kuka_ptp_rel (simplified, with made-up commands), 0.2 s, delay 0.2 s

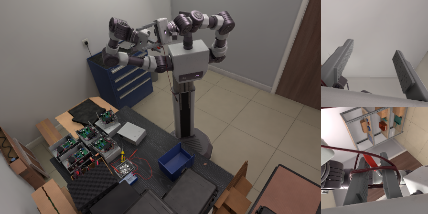R joints 155 65 -82 97 -70 55 21, 364 -224 1587, 38 83 -40, -23 -34 -91, 21. L joints 150 -5 -101 65 -8 9 44, 459 -330 1700, 38 -93 0, -24 -10 96, 75. Torso joints 820. Camera 1339 -362 2102, -73 7 -68, 18 98 -9

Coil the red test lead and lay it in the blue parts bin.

R: PTP_REL {A1 0.90, A2 -0.72, A3 -1.38, A4 -0.50, A5 -1.59, A6 -4.52, A7 -0.82}
R: GRIP(21.4)
L: PTP_REL {A1 4.00, A2 -1.05, A3 1.24, A4 1.74, A5 -9.81, A6 -3.19, A7 2.42}
